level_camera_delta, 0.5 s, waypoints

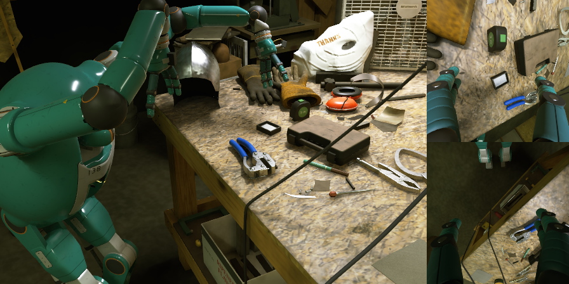R -154 461 1079, 0 100 0, 34 0 94, 126, tips 0 -75 146, 12 74 147, -12 74 147. L 196 569 1463, 26 88 -39, 31 -46 -83, 126, tips 0 75 145, 12 -74 147, -12 -74 147. Camera 711, -2 48 88, 100 4 0

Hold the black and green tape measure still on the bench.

R516502536511514499484t500512500i500488500m500488500 L507503499505499498485t500488500i500512500m500512500
